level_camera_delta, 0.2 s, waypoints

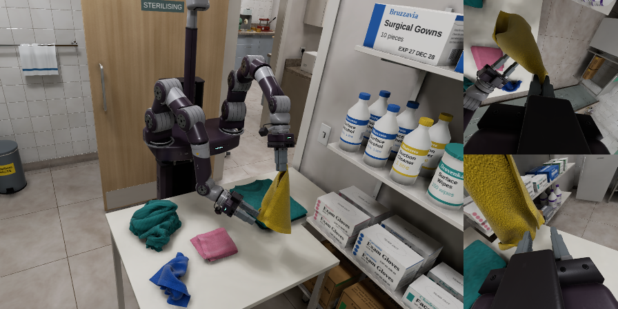R 169 802 965, 88 32 -34, -36 0 -93, 40. L 239 576 976, 13 90 -42, 46 -43 -78, 7. Base. Camera 1815, 5 48 87, 99 -10 0

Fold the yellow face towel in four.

R510504498500500500500 L500500500500500500499 B500500500
